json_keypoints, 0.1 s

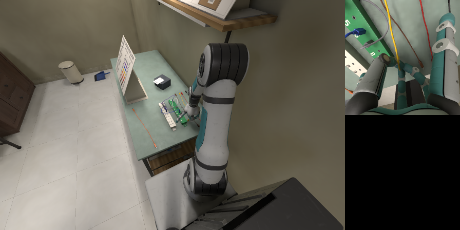R 456 -201 50, 0 0 -100, -99 -16 0, 0, tips 0 -6 135, 104 -34 137, 6 4 137, -6 5 137, -98 -32 140. Base. Head -25 51. Camera 10 154 780, 57 -27 -78, -42 -91 0
{"arm": {"points": [455.3, -201.3, 170.1, 465.5, -199.6, 50.1, 445.8, -202.7, 50.1], "thumb": [0.0, -6.3, 135.3], "index": [104.5, -34.0, 136.6], "middle": [6.0, 4.0, 137.1], "ring": [-5.9, 4.7, 137.0], "little": [-97.8, -31.9, 140.1]}, "base": [0.0, 0.0, 0.000], "head": [-0.438, 0.893]}

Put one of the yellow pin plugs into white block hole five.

{"arm": {"points": [456.2, -208.5, 163.2, 466.2, -204.5, 43.3, 446.4, -207.6, 43.2], "thumb": [0.0, -0.3, 130.2], "index": [104.8, -34.0, 136.6], "middle": [0.0, -0.4, 132.7], "ring": [-0.1, 0.3, 132.8], "little": [-97.4, -31.8, 140.4]}}
